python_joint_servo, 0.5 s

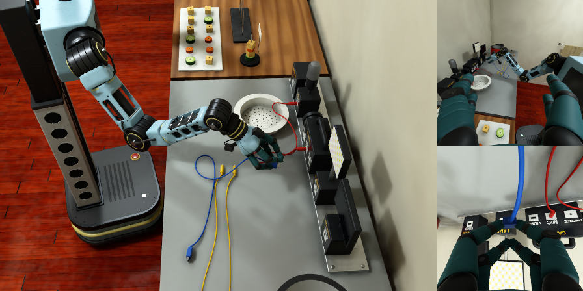R joints 21 25 35 99 12 -80 -93, 526 -608 976, 65 -41 -64, 53 85 -1, 14, tips 19 -16 129, 19 14 131, -19 4 131, -19 -5 131. L joints 57 28 -15 99 -61 88 -117, 431 65 1239, -18 -96 -22, -98 16 11, 112, tips 19 66 131, 19 -66 131, -19 -66 131, -19 66 131. Torso joints 674. Base. Camera 149 -1308 1981, 18 61 -77, 96 -29 0
right.servo_j([0.369, 0.436, 0.608, 1.722, 0.202, -1.391, -1.626])
right.gripper.move(0.014)
right.move_thumb(0.019, -0.016, 0.129)
right.move_index(0.019, 0.014, 0.131)
right.move_middle(-0.019, 0.004, 0.131)
right.move_ring(-0.019, -0.005, 0.131)
left.servo_j([0.999, 0.491, -0.270, 1.731, -1.068, 1.541, -2.044])
left.gripper.move(0.112)
left.move_thumb(0.019, 0.066, 0.131)
left.move_index(0.019, -0.066, 0.131)
left.move_middle(-0.019, -0.066, 0.131)
left.move_ring(-0.019, 0.066, 0.131)
torso.move(0.674)
base.move(0.000, 0.000, 0.000)

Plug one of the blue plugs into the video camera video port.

right.servo_j([0.551, 0.523, 0.497, 1.400, 0.431, -1.284, -1.881])
right.gripper.move(0.000)
right.move_thumb(0.018, 0.010, 0.116)
right.move_index(0.018, -0.029, 0.097)
right.move_middle(-0.019, -0.036, 0.094)
right.move_ring(-0.019, 0.035, 0.094)
left.servo_j([0.999, 0.492, -0.270, 1.732, -1.067, 1.541, -2.043])
